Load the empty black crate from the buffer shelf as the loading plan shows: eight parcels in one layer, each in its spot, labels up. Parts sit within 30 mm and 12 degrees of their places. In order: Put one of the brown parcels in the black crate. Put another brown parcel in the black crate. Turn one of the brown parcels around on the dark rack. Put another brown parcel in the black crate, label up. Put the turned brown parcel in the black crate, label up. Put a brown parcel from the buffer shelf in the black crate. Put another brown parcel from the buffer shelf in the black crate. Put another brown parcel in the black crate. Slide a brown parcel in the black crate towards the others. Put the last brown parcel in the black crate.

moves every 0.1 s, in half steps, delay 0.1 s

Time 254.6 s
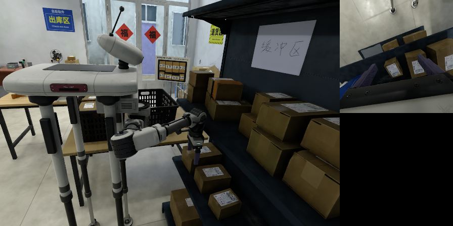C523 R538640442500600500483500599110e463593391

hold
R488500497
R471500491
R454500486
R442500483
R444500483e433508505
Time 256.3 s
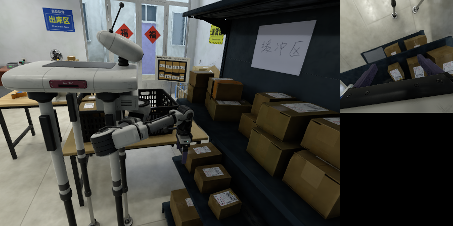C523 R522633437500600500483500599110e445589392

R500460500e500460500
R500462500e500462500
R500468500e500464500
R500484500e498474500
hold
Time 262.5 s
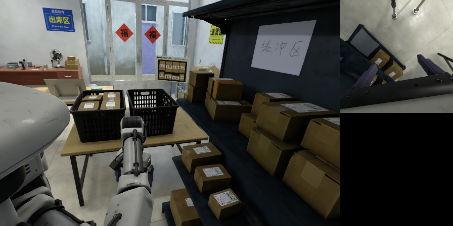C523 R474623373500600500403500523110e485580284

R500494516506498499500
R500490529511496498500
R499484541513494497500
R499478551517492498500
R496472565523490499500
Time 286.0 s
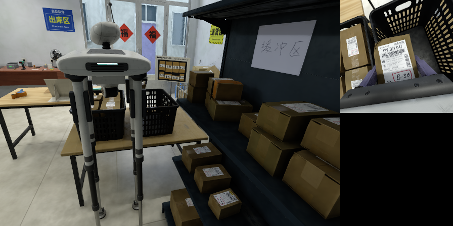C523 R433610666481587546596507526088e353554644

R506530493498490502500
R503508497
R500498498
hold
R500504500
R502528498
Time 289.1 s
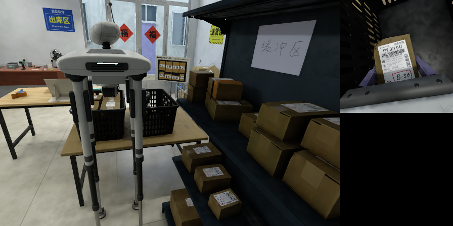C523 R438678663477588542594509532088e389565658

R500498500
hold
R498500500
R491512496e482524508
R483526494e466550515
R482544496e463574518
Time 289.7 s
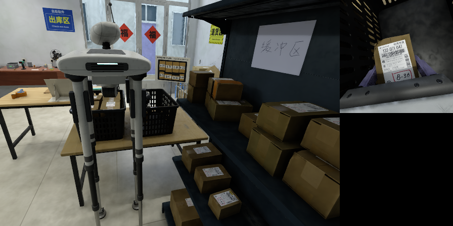C523 R437680663477588542594509532088e386570659

R488556497e476576517
R495558497e493562513
R500552498e494562509
R500542500e487562505
R500532500
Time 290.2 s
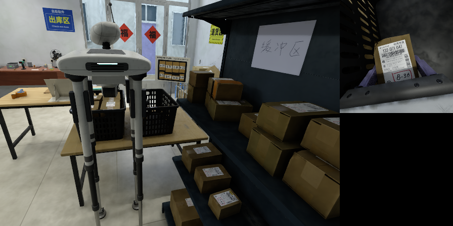C523 R435694662477588542594509532088e382589662

R500520500
R500514498
hold
R500502500
hold
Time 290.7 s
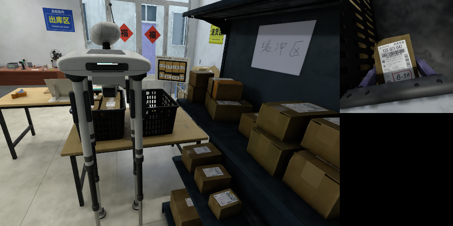C523 R435699662477588542594509532088e382592662

hold
R500500500500500500522
hold
hold
hold
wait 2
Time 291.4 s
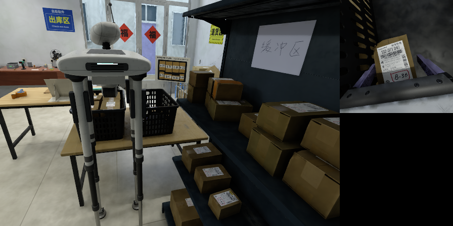C523 R435699662478588542594509532110e382592662

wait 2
R500482500
R500462500
R500444500
R500436500
R500430500
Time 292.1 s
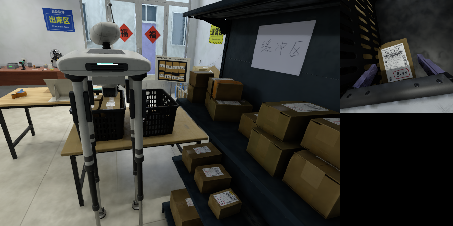C523 R435692662478588542594509532110e380587662

R500424500e484438488
R500410500
R500400498e463446481
R498396500e451468481
R498394500e448488484
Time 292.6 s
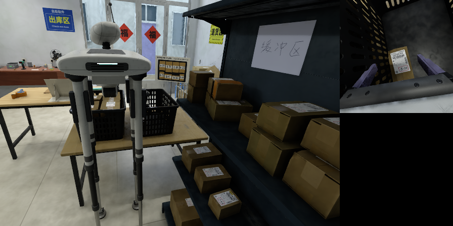C523 R435666662478588542595509531110e371570657

R500394500e457478482
R500394500e468466478
R503394503500502500500e471482483
R507394504500504500500e476484486
R519396508502510498500e491472486
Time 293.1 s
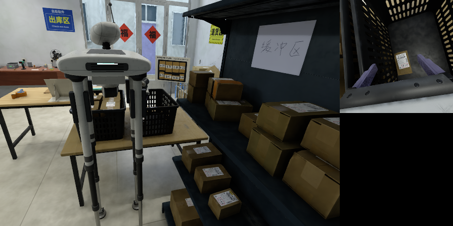C523 R435637662479588543595508530110e361564652

R534400512504518499500
R549404517505524497500
R559408521505530497500
R562410524505534497500
R565412523505534495500
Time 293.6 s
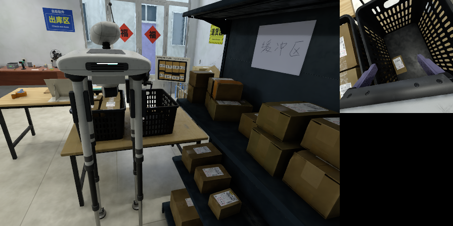C523 R445613666488587549599506513110e363557650

R563412520505532495500e522492503
R563412520505532495500e529516517
R563412520505532495500e533516518
R563412520507534495500e531498507
R561410520507534495500e533486501
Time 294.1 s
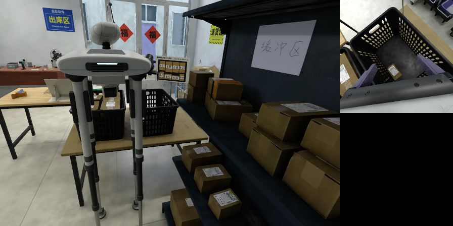C523 R464587672509584553598502480110e372556652

R561410520505532495500
R564410518505532495500
R564410518508534494500e548500507
R564410518508534494500e557512513
R562414518505532495500e558500505
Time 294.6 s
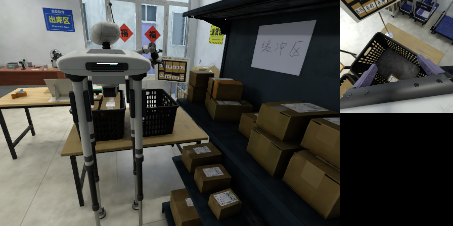C523 R481562677530580551587500450110e384554653

R562412518505532495500e557482492
R560412516507532495500e558480488
R550426513505526495500e561496495
R539446511505520497500e552502497
R521474507502510498500
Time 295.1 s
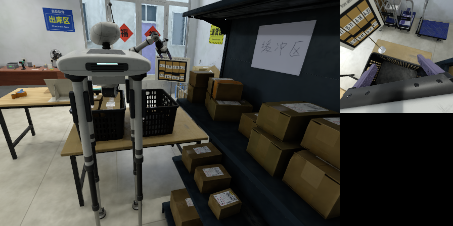C523 R495542681544578545571500430110e397551651

hold
R498500500500500498500
hold
R500500502 B499500499
B497500494
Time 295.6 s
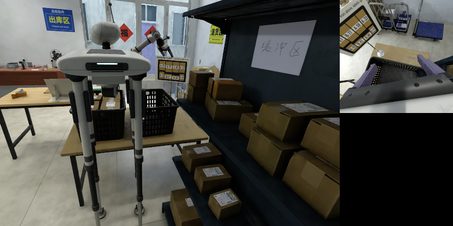C523 R497538682547577543568500426110e401551651

B492501483
B487501470
B481502458
B477503448
B473504440
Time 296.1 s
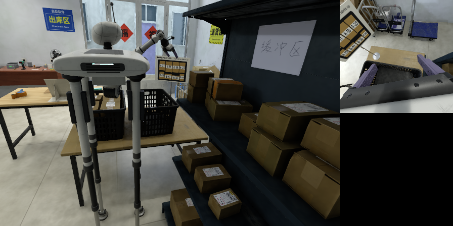C523 R515538666552577538560500420110e419551643

B470504433
B468504428
B467504426
B467505426
B468505428
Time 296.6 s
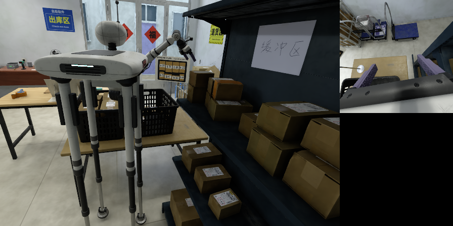C523 R549538623559577525540500408110e448551625

B470504432
B473504438
B476503446
B481502456
B486501467
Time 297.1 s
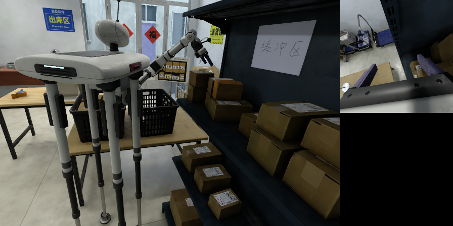C523 R574538567564577509515500401110e478551593

B491501479
B495501491
B490502496
B476504493
B461507486
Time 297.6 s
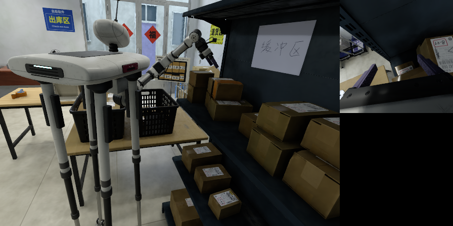C523 R577539553564577505509499400110e481551584

B452508482
B450509482
B457508485
B471505490
B488502495
